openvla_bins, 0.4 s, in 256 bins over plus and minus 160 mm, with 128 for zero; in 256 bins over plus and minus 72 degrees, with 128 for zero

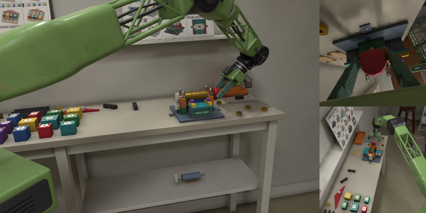R 243 -51 1088, -66 74 12, 17 30 -94, 63. Base. Camera 382, -5 -95 -32

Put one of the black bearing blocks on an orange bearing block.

139 95 119 128 128 128 155 128 128 128
